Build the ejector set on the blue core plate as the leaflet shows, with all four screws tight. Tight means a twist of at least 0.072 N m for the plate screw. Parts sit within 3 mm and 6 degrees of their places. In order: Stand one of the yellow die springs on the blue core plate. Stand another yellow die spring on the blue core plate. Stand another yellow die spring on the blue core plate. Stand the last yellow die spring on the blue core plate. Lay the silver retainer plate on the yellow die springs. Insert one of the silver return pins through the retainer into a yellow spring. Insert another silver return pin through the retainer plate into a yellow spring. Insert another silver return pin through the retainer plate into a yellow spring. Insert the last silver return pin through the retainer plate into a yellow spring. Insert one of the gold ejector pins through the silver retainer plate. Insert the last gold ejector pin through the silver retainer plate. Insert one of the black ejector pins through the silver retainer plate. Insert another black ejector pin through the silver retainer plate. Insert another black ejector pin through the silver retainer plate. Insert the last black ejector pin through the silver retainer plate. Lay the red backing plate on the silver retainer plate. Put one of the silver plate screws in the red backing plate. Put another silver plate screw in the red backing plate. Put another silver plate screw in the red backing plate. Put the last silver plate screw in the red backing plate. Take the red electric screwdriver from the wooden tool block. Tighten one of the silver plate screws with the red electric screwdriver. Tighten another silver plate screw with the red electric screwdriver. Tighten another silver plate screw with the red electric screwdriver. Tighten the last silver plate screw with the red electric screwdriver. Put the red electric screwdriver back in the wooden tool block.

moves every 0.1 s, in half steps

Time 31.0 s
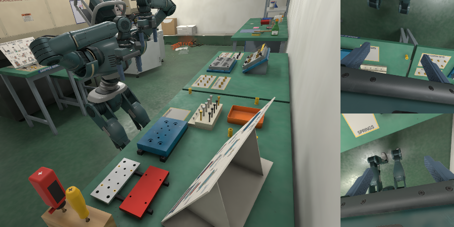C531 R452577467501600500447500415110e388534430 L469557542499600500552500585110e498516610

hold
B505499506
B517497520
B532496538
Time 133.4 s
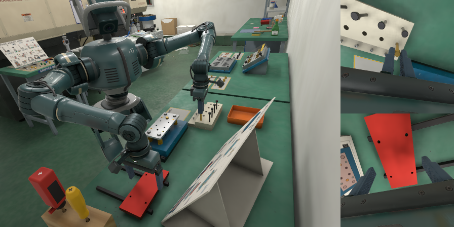C531 R472629356500600500410500544100e402555376 L530621447500600501465501406013e547544517

L500480500
L499456499e494476505
L493430495e490464504
L482416489
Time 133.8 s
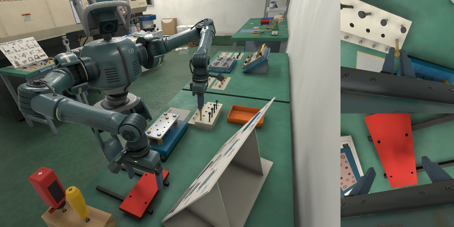C531 R472629356500600500410500544100e402555376 L529612446500600501466501406013e545539518

L457430472
L432452454
L417466443
L410474441
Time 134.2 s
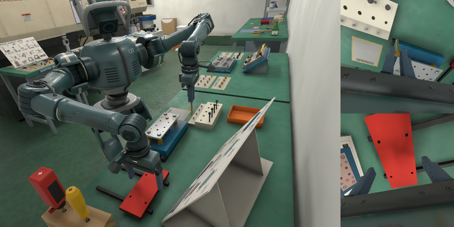C531 R472629356500600500410500544100e402555376 L516600437500600501466501406013e541533507

L410478441e459474423
L413478442e453476426
L413476442e449482427
L413476442e446486430
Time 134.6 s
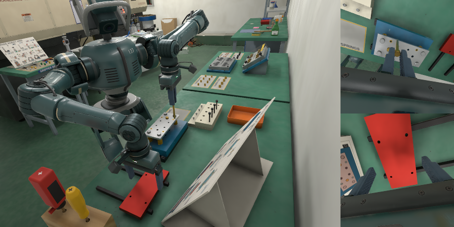C531 R472629356500600500410500544100e402555376 L496594424500600501465501406013e530528490

L420482446e447490437
L432492454
L457510472
L481524485
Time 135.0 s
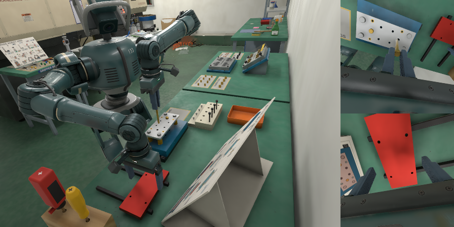C531 R472629356500600500410500544100e402555376 L481593414500600501465501406013e520527478

L495530494
L500526500
L501516501
hold
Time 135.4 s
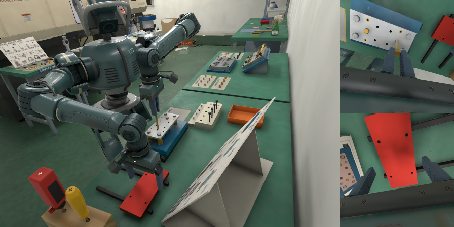C531 R472629356500600500410500544100e402555376 L480598413500600501465501406013e520529476

hold
hold
L496504501
L493510504
L494512503
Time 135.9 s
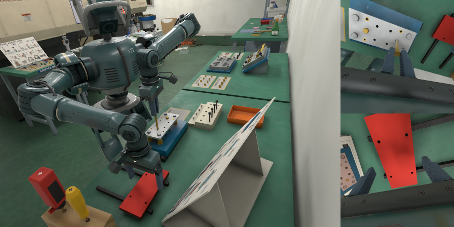C531 R472629356500600500410500544100e402555376 L480599414500600500466500406013e520530476

L497514500
L500526500
L500538500
L500544500
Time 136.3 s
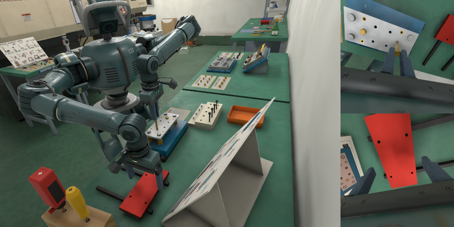C531 R472629356500600500410500544100e402555376 L479605414500600500465500406013e521532475

L500546500
L500544500
L500542500
L500534500
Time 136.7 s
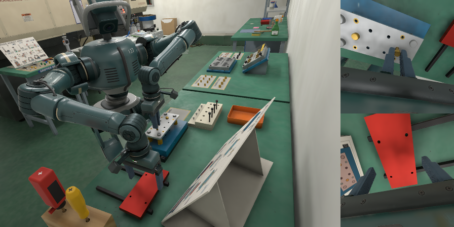C531 R472629356500600500410500544100e402555376 L479615414500600501465501406013e521537472

L500522500
L500510500
hold
hold
L500502500500500500510
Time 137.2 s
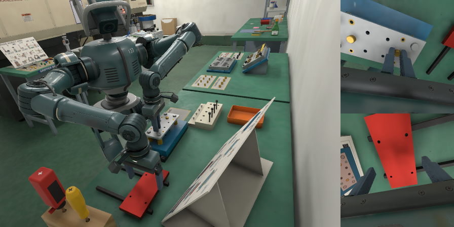C531 R472629356500600500410500544100e402555376 L479618414500600500465500406013e521538472

L500502500500500500507
hold
hold
L500488500
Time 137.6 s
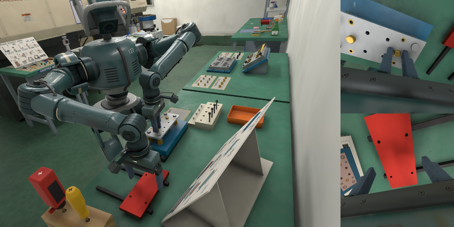C531 R472629356500600500410500544100e402555376 L479618414500600500465500406020e521538472

L501470501
L512460510
L532464525
L554476540500500500503
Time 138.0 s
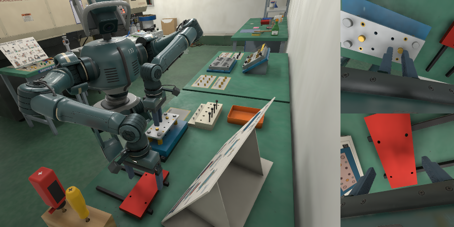C531 R472629356500600500410500544100e402555376 L483611417500600500466500406020e524534476

L573490555
L583498563
L584500564e549496583
L583502563e542498584
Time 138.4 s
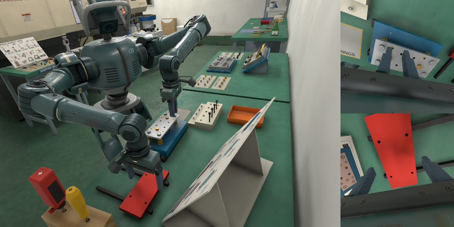C531 R472629356500600500410500544100e402555376 L500610430500600500466500406023e535533493

L581502564
L581500564
L584500564
L584500561
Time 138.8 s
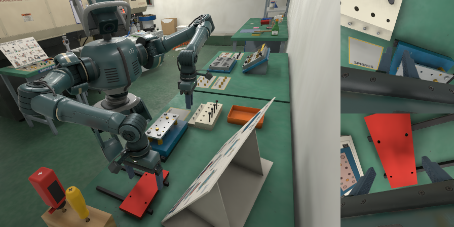C531 R472629356500600500410500544100e402555376 L519610444500600500466500406023e543535513

L583500563
L584502564e511518585
L583502563e506518579
L583500560e501522575
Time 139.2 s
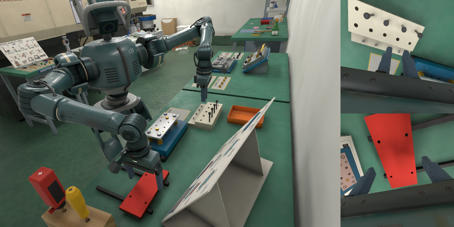C531 R472629356500600500410500544100e402555376 L537610459500600500466500406023e546540532

L580500560e497522568
L567508549e498524554
L545524534e502530534
L525532518e504528516
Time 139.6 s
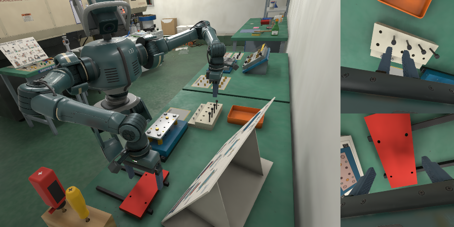C531 R472629356500600500410500544100e402555376 L552612470500600500466500406023e545546544

L511526506
L503516500
hold
hold
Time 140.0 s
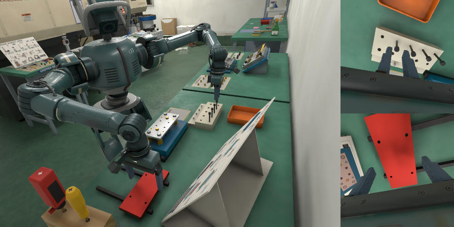C531 R472629356500600500410500544100e402555376 L553616471500600501466501406023e546548544

hold
L500510500
L501518501
L501522501
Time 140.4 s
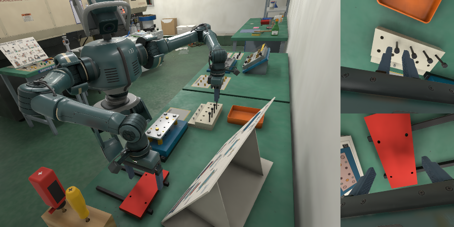C531 R472629356500600500410500544100e402555376 L553619471500600501466501406023e546549544

L500518500
L500510500
hold
hold
L500500500500500500485
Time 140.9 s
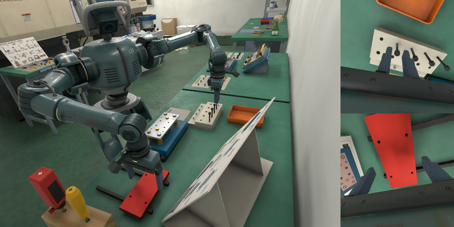C531 R472629356500600500410500544100e402555376 L553621471500600501466501406023e546550544

hold
hold
hold
L500496500
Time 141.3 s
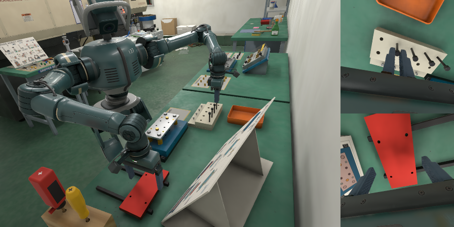C531 R472629356500600500410500544100e402555376 L553621471500600501466501406011e546550544

L500478500
L499456499
L497430497
L489412494
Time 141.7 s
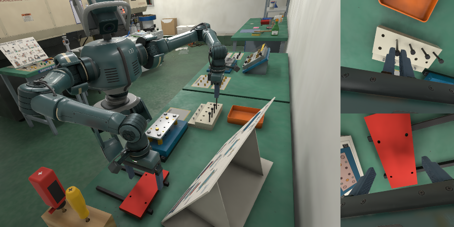C531 R472629356500600500410500544100e402555376 L553612470500600501466501406011e546548545

L468410483
L446420471e494458473
L427446459e494454459
L413472450
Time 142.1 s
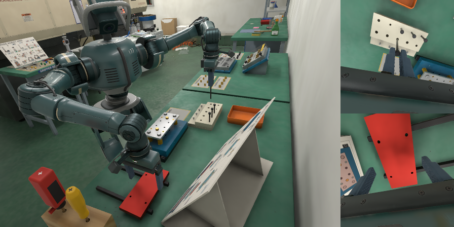C531 R472629356500600500410500544100e402555376 L542595464501600501466501406011e544539540

L407488447
L404494447
L404494447
L404494447e480466423
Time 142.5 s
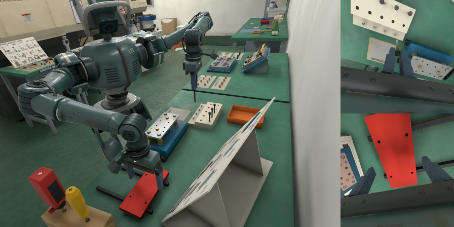C531 R472629356500600500410500544100e402555376 L521592452501600501466501406011e543532524

L406496446e475464423
L406494446
L406494446
L407496447
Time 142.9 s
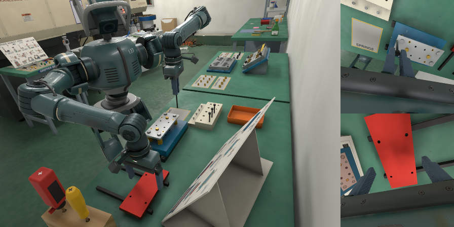C531 R472629356500600500410500544100e402555376 L499591440501600501466501406011e536525505

L414498451
L425504458499500501500
L452516471
L479528486
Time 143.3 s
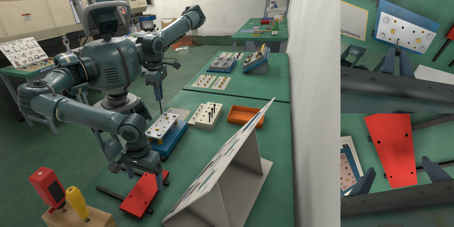C531 R472629356500600500410500544100e402555376 L483593431500600501466501406011e528524490

L494532497
L499528501
L500514500
L500504500
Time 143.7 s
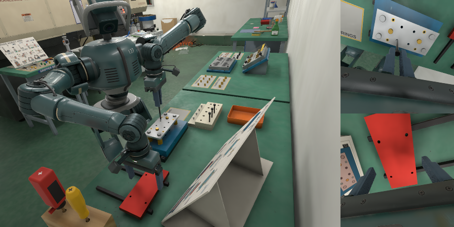C531 R472629356500600500410500544100e402555376 L483598430500600500466500406011e528526488

hold
hold
L499506501
L497510503
L497512500
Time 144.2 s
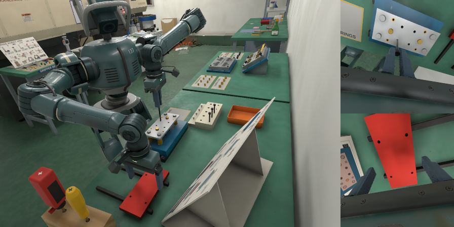C531 R472629356500600500410500544100e402555376 L482599430500600500466500406011e528526488

L499516499
L500526500
L500538500e500510492
L500544500e500512489
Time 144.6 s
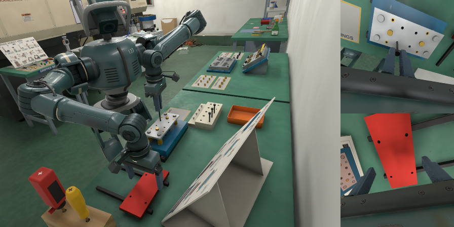C531 R472629356500600500410500544100e402555376 L482605430500600500466500406011e528528486

L500546500e502516487
L500544500
L500540500
L500532500
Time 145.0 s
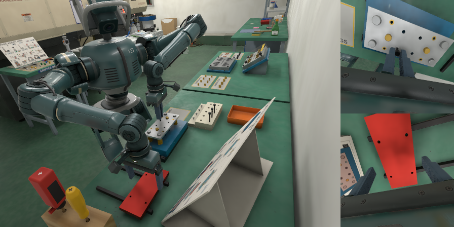C531 R472629356500600500410500544100e402555376 L482615430500600500466500406011e528532483

L500522500
L501510501
hold
L500500500
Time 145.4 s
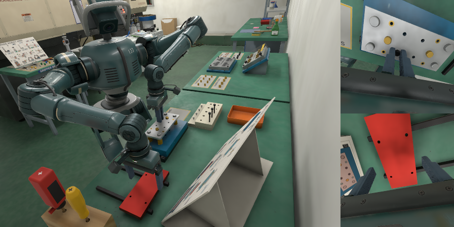C531 R472629356500600500410500544100e402555376 L482618430500600500466500406011e529533482

hold
L500500500500500500510
L500500500500500500507
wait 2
L500498500
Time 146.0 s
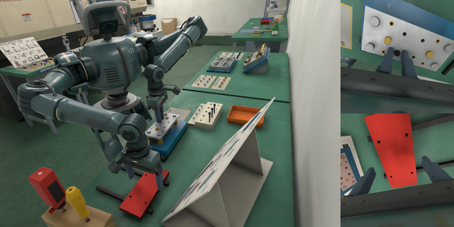C531 R472629356500600500410500544100e402555376 L482618430500600500466500406018e529533482

L500480500
L506462503
L529460514
L554470526501500501505
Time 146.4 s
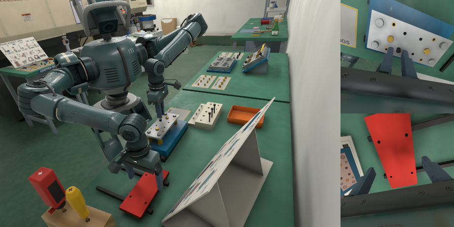C531 R472629356500600500410500544100e402555376 L485612432500600500466500406018e530531487

L578486534
L593498542500500500500
L600500546
L599500545e532512585
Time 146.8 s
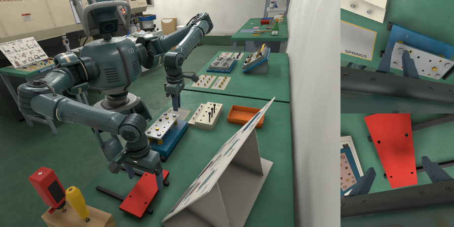C531 R472629356500600500410500544100e402555376 L505610441500600500466500406023e540533504

L599502545e525512580
L599502545
L599500545
L599500545
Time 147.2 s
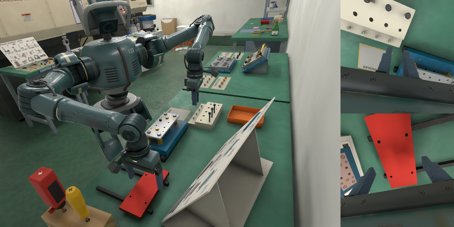C531 R472629356500600500410500544100e402555376 L527610451499600500466500406023e545537522

L599500542
L592504540
L570518531e502514534
L543530520
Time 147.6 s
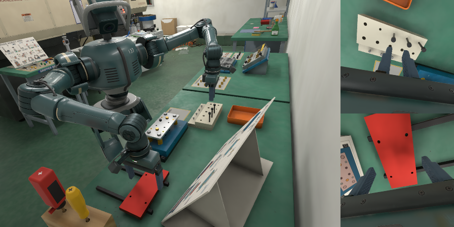C531 R472629356500600500410500544100e402555376 L546612460499600501466500406023e546542534

L521528508
L506522503
L500512500
hold
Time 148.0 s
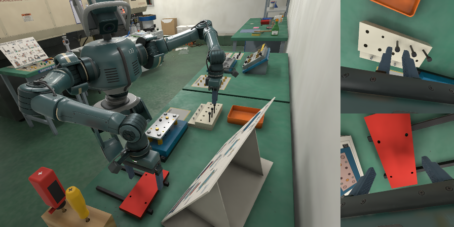C531 R472629356500600500410500544100e402555376 L549617461500600501466501406023e547544535

hold
L499508499
L499518499
L500520500
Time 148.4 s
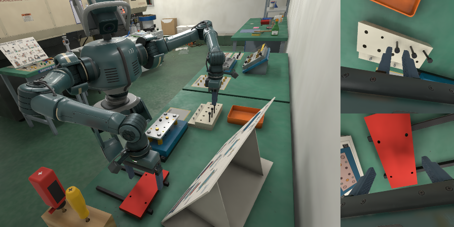C531 R472629356500600500410500544100e402555376 L549619461500600501466501406023e547544534

L500518500
Le503512500
hold
hold
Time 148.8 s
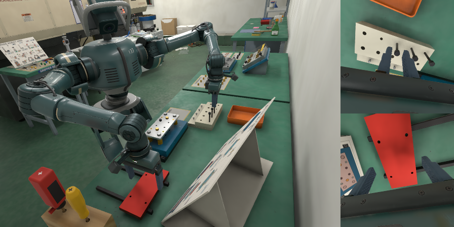C531 R472629356500600500410500544100e402555376 L549621461500600501466501406023e547546534

L500500500500500500485
hold
hold
hold
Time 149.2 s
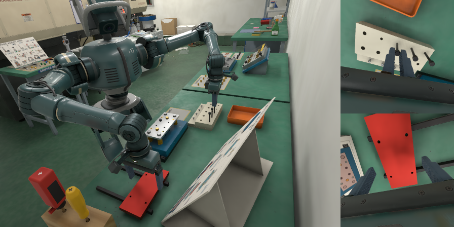C531 R472629356500600500410500544100e402555376 L549621461500600501466501406011e547546534

L500498500
L500480500500500500497
L500456500
L497430497
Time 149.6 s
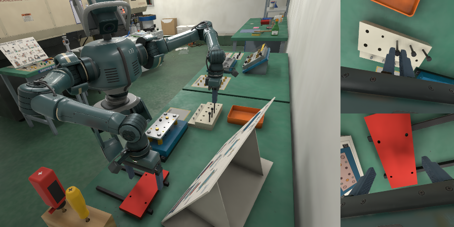C531 R472629356500600500410500544100e402555376 L548614461500600501466501406011e547545535

L492412494
L471410483
L450420470e488456473
L431446458e488456454
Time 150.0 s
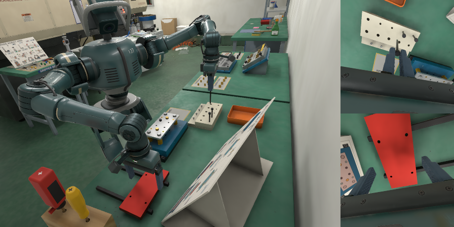C531 R472629356500600500410500544100e402555376 L541596456500600501466501406011e545537533

L417468449e487464441
L410484444e486470432
L410492444e483472429
L407494444
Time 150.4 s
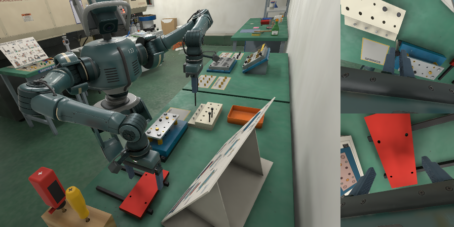C531 R472629356500600500410500544100e402555376 L521592444500600501466501406011e541530518

L407494444
L410494444
L412494443
L418498450
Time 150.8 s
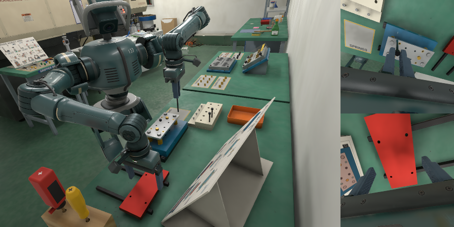C531 R472629356500600500410500544100e402555376 L500591431500600501466501406011e534526500

L429504456
L454516471
L479530486e488504478
L496532496
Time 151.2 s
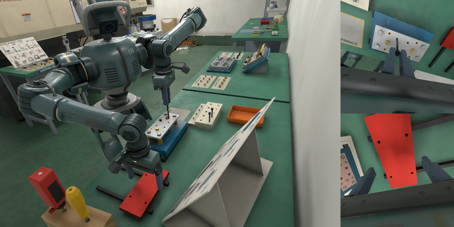C531 R472629356500600500410500544100e402555376 L492596426500600501466501406011e529525490

L500524500
L501514501
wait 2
L500500500
hold
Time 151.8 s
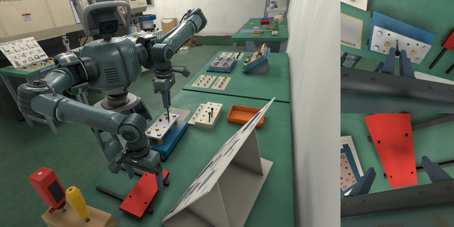C531 R472629356500600500410500544100e402555376 L492598426500600500466500406011e529527489

L497506500
L496510501
L497512503
L499514501
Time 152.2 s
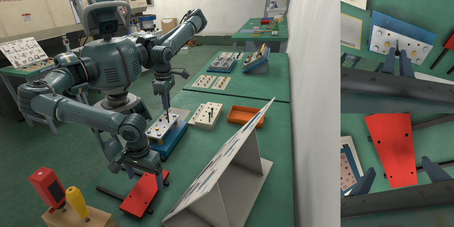C531 R472629356500600500410500544100e402555376 L491601426500600501466500406011e529527489

L500526500
L500538500
L500544500
L499546501
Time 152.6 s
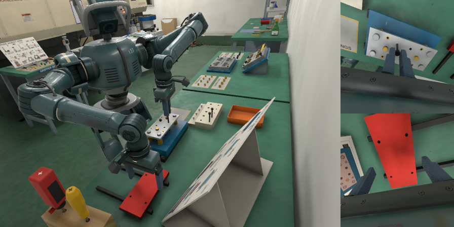C531 R472629356500600500410500544100e402555376 L491609426500600501466500406011e530530487

L500544500
L500542500
L499532499
L500522500
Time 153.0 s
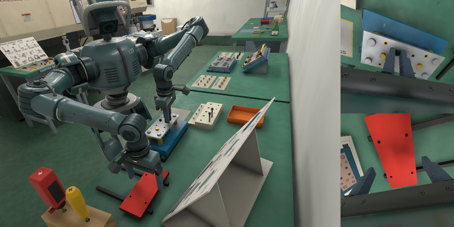C531 R472629356500600500410500544100e402555376 L491617426500600501466501406011e530534484

L500510500
hold
hold
L500500500500498500510
L500500500500498500507
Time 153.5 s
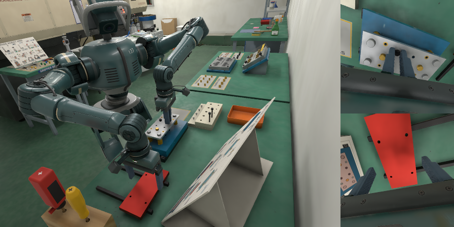C531 R472629356500600500410500544100e402555376 L491618426500600500467500406017e531535484

hold
hold
L500492500
L500474500
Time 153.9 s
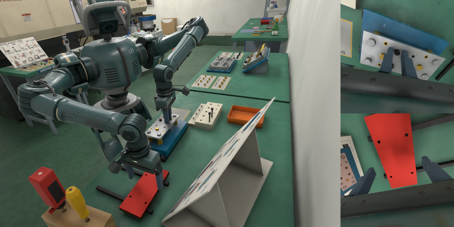C531 R472629356500600500410500544100e402555376 L491617426500600500466500406018e530535484

L511462503
L531462510
L555474518500500500505
L575490525
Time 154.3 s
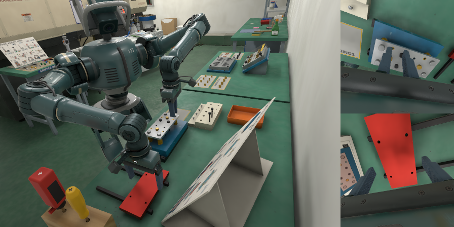C531 R472629356500600500410500544100e402555376 L500610429500600500467500406023e533532491

L588500530
L592502532e530508559
L594502530e526508558
L594500530e523514555
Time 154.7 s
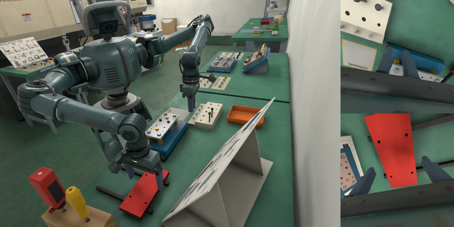C531 R472629356500600500410500544100e402555376 L521610436500600500467500406023e541534505

L591502530e519516550
L587504529
L569510521
L543526514
